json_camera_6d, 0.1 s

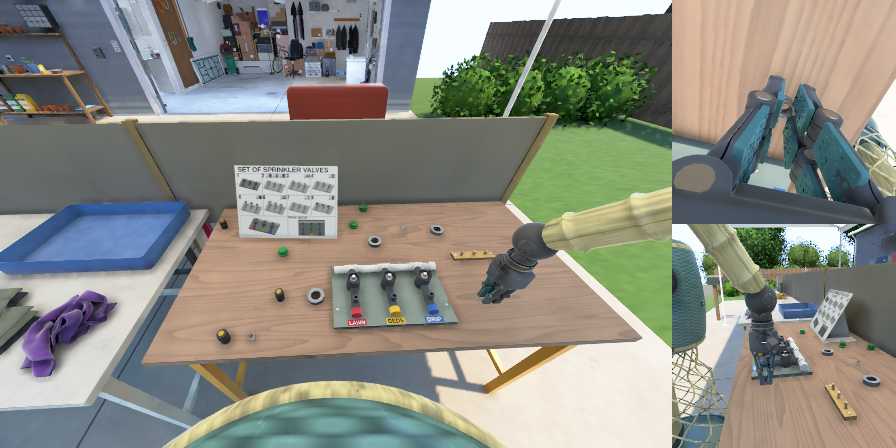R 462 214 670, 0 76 65, 6 65 -76, 12. Base. Head 0 41. Camera 666, 0 -76 -65
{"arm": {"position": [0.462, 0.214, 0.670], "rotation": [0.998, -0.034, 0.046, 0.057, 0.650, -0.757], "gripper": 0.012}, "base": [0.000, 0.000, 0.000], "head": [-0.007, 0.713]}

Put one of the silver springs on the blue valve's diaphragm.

{"arm": {"position": [0.420, 0.189, 0.675], "rotation": [0.998, -0.032, 0.048, 0.057, 0.649, -0.759], "gripper": 0.009}, "base": [0.000, 0.000, 0.000], "head": [-0.007, 0.713]}
